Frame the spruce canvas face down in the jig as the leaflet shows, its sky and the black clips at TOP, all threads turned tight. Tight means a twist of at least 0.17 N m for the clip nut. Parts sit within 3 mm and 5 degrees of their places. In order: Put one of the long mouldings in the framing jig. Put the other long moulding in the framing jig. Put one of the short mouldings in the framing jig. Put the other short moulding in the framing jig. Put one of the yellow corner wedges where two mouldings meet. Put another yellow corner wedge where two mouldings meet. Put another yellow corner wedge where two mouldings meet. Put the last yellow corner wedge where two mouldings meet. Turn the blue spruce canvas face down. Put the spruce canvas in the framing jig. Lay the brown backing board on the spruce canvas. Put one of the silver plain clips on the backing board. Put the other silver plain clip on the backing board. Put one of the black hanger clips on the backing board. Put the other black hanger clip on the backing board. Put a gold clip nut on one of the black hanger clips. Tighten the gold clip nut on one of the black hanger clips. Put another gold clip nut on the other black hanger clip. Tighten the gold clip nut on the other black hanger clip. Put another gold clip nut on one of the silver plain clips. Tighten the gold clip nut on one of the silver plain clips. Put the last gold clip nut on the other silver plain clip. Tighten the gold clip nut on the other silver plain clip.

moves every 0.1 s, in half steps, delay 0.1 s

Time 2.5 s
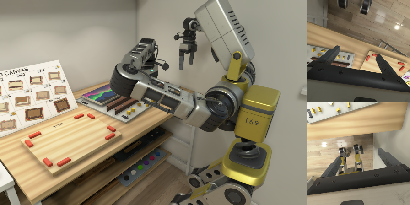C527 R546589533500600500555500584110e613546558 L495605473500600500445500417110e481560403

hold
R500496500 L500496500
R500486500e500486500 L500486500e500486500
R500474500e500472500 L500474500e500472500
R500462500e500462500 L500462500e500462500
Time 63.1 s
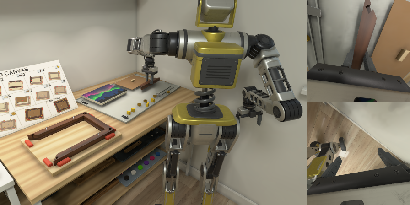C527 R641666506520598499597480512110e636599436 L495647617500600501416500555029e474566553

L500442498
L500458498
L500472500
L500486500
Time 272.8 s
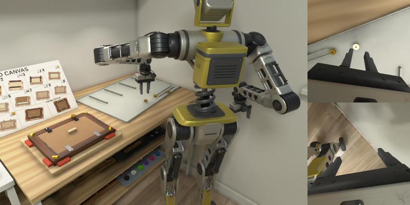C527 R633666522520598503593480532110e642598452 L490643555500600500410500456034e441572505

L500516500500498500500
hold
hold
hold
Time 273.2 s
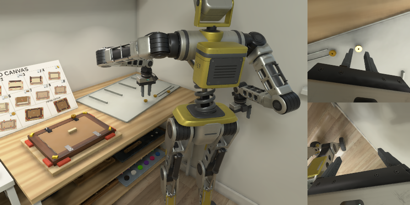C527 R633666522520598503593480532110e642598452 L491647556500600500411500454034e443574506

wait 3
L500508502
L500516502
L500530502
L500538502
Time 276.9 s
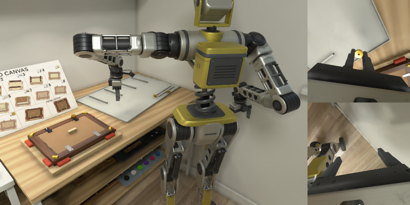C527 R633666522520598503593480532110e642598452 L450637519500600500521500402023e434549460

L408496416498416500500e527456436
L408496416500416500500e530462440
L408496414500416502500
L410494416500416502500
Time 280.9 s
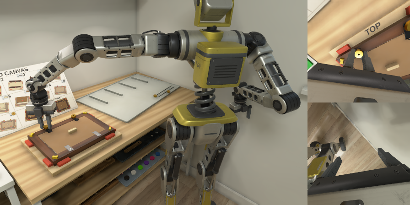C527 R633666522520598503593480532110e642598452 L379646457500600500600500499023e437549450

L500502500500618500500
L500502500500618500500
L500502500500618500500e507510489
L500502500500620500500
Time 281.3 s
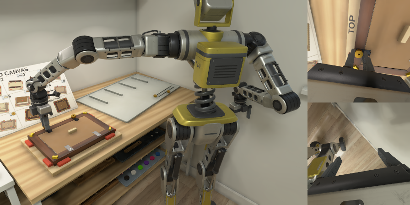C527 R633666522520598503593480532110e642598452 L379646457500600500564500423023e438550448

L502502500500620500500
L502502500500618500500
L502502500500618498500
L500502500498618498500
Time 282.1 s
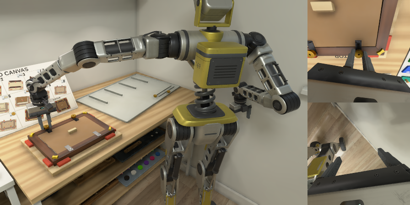C527 R633666521520598503593480532110e642598452 L379646457500600500413500450023e440554445

L500502498500618500500
L500502500500618500500
L500502500500620500500
L500502500500620500500
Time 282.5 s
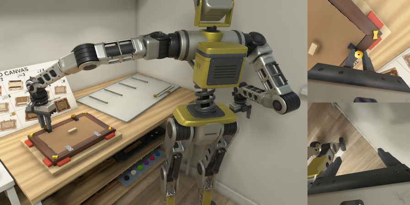C527 R633666522520598503593480532110e642598452 L379646457500600500406500534023e440555444

L500502498500618500500
L500502498500618500500
L500502500500618500500
L500502500500610500500
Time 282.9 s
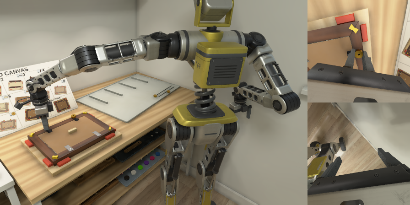C527 R633666522520598503593480532110e642598452 L379646457500600500476500597023e441557443

L500502500500570500500
L500502500500526500500
hold
hold
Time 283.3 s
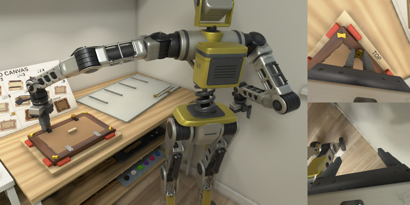C527 R633666522520598503593480532110e642598452 L379646457500600500507500600023e441558442

L500502500500500500510
L500502500500500500509
hold
hold
L500500500500492500500
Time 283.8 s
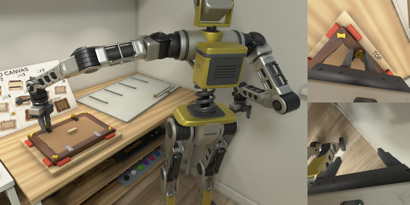C527 R633666522520598503593480532110e642598452 L379646457500600500507500600032e441558442

L500500500500452500500
L500500498500410500500
L500500500500390500500
L500500500500386500500
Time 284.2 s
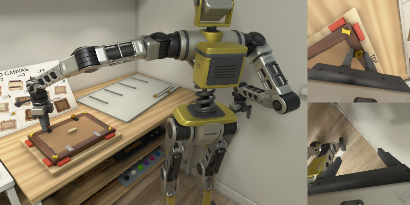C527 R633666522520598503593480532110e642598452 L379646457500600500474500597032e441558443

L500500500500384500500
L500500500500384500500
L500500502500386500500
L500500502500386500500
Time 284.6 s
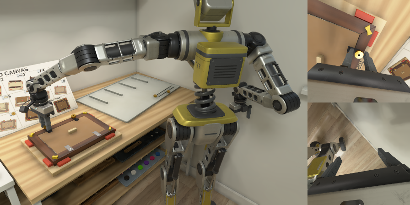C527 R633666522520598503593480532110e642598452 L379646457500600500411500545032e441556443

L500500500500384500500
L500500500500384500500
L500500500500386500500
L500500500500386500500
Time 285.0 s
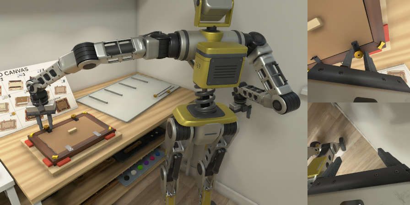C527 R633666522520598503593480532110e642598452 L379646457500600500407500463032e440554445

L500500500500384500500
L500500500500384500500
L500500500500386500500
L500500500500386500500
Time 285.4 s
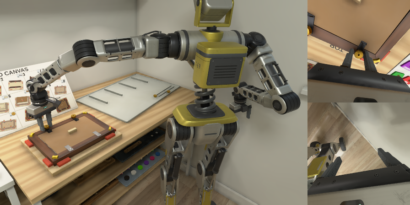C527 R633666522520598503593480532110e642598452 L379646457500600500467500406032e439553446

L500500500500386500500
L500500498500384500500
L500498500500384500500
L500498500500386500500
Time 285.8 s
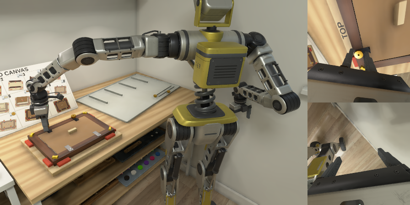C527 R633666522520598503593480532110e642598452 L379646457500600500558500418032e438551448

L500500500500386500500
L500500500500386502500
L500500500500386502500
L500500500500384500500
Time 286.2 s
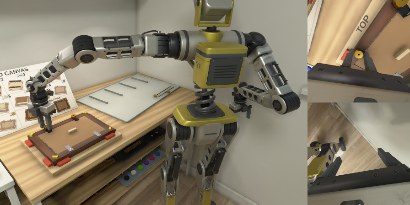C527 R633666522520598503593480532110e642598452 L379646457500600500599500488032e437549450

L500500500500384500500
L500500500500392500469
L500500500500432500500
hold
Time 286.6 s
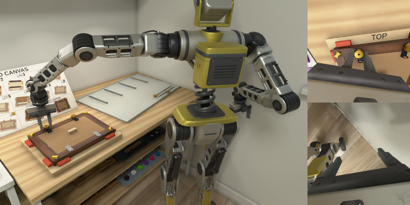C527 R633666522520598503593480532110e642598452 L379646457500600500582500557024e437548451

hold
L500500500500508500500
L500500500500546500500e503504490
L500502500500590500500
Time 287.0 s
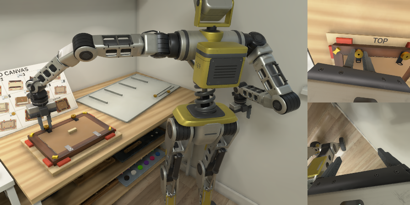C527 R633666522520598503593480532110e642598452 L379646457500600500577500564024e437548451

L500502500500612500500
L500502500500614500500
L500502502500614500500
L500502502500614500500
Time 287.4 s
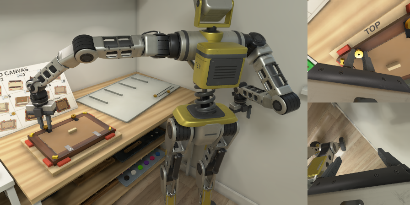C527 R633666522520598503593480532110e642599452 L379646457500600500599500486024e438550449

L502502502500616498500
L502502500500616498500
L502502500500616498500
L502502500500614500500
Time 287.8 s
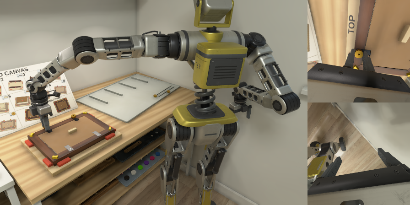C527 R633666522520598503593480532110e642599452 L379646457500600500563500423024e438551448

L502502500500614500500
Re500498500 L502502500500616498500e505512490
L502502500498616498500
L502502500498614500500
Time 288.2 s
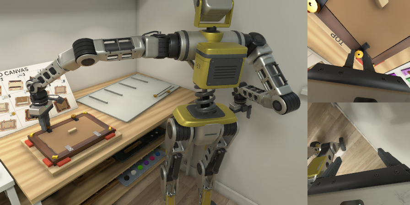C527 R633666522520598503593480532110e642599452 L379646457500600500484500401024e439552446

L502502498500614500500
L502502498500616500500
L500502498500616500500
L500502498498614500500
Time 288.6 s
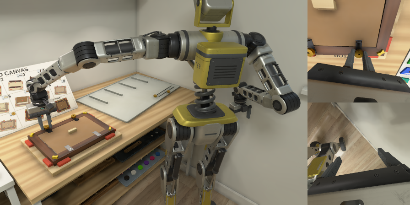C527 R633666522520598503593480532110e642598452 L379646457500600500416500446024e440554445

L500502498498614500500
L500502498500614500500
L500502498500614500500
L500502498500616500500
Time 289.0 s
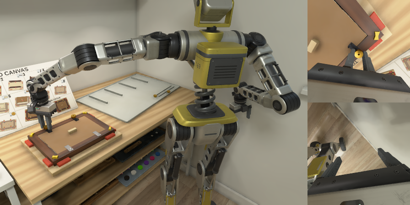C527 R633666522520598503593480532110e642598452 L379646458500600500404500527024e440556444

L498502498500616500500
L498502498498614500500
L498502498498614500500
L498502500500608500500
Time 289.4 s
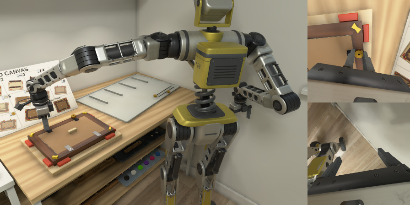C527 R633666522520598503593480532110e642598452 L379646457500600500466500594024e441558443

L498502500500568500500
L498502500500526500500
hold
hold
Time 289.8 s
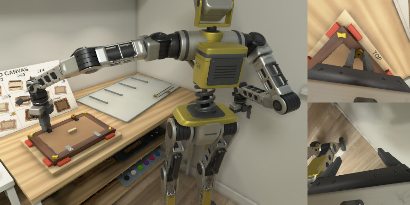C527 R633666522520598503593480532110e642598452 L379646457500600500507500600024e441558442

L498502500500498502510
L498502500500498502508
hold
hold
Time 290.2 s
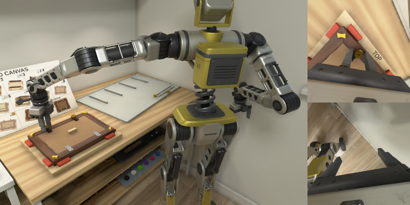C527 R633666522520598503593480532110e642598452 L379646457500600500507500600032e441558442

L500498500500492500500
L500500500500452500500
L500500500500410500500
L500500500500390500500
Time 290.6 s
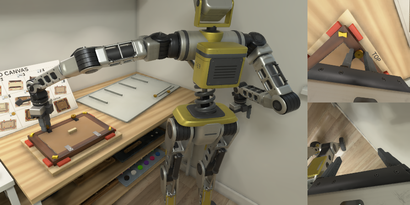C527 R633666522520598503593480532110e642598452 L379646457500600500493500600032e441558442

L500500500500386500500
L500500502500386500500
L500500500500386500500
L500498500500384500500
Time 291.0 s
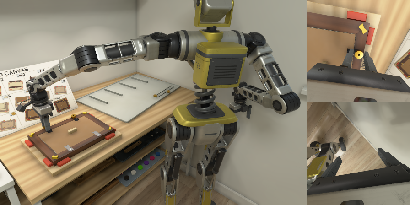C527 R633666522520598503593480532110e642598452 L379646457500600499422500563032e441557443

L500500500500384500500
L498500502500386502500
L500500500500386500500
L500498500500384500500
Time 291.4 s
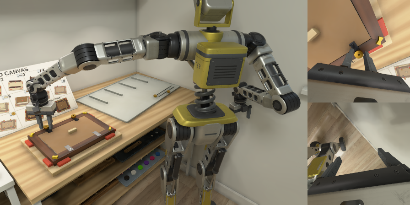C527 R633666522520598503593480532110e642598452 L379646457500600500401500483032e440555445

L500500500500384500500
L500500500500386500500
L500500498500386500500
L500500500500386500500
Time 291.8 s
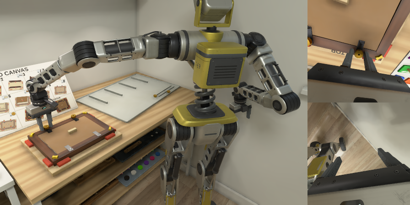C527 R633666522520598503593480532110e642598452 L379646457500600500447500415032e439553446

L500500502500384500500
L500500500500384500500
L500500500500386502500
L500498500500386502500
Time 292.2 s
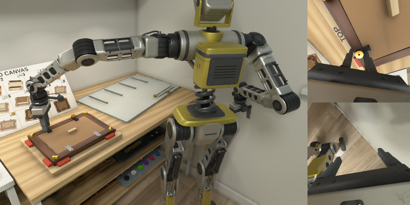C527 R633666522520598503593480532110e642598452 L379646457500600500529500404032e438552448

L500498500500386500500
L500500500500384500500
L500500502500384500500
L500500500500386500500
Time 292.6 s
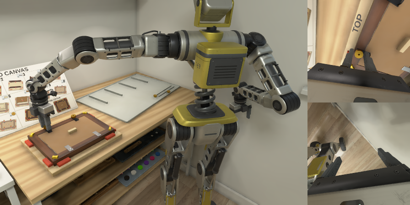C527 R633666522520598503593480532110e642598452 L379646457500600500591500458032e438550449

L500500500500386500500
L498500500500386502500
L500500500500392502469
L500500500500432500500
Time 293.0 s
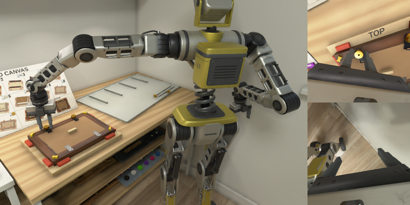C527 R633666522520598503593480532110e642598452 L379646457500600500592500540032e437549451

L500500500500474500500
hold
L500500500500508500500
L500500500500548500500
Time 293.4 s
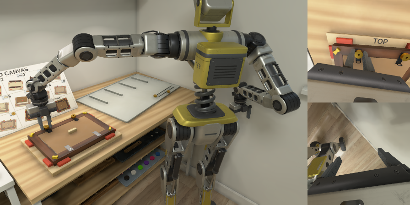C527 R633666522520598503593480532110e642598452 L379646457500600500575500566024e437549451

L500500500500590500500
L500500500500610500500
Re500498500 L500500500500614500500e503510490
L500500500500616498500
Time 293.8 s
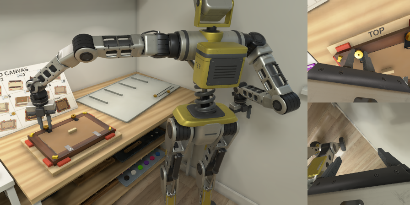C527 R633666522520598503593480532110e642598452 L379646457500600500600500507024e438550450

L500500500500616500500
L500500500500614500500
L500500500500614500500
L498500500500616498500
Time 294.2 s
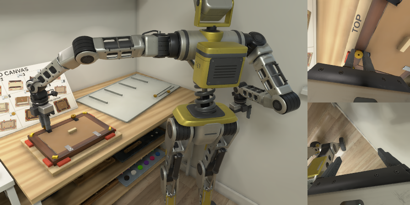C527 R633666522520598503593480532110e642598452 L379646457500600500579500438024e438551448

L498500500500616500500
L498500500500614500500
L500500500500614500500
L500500500498616500500
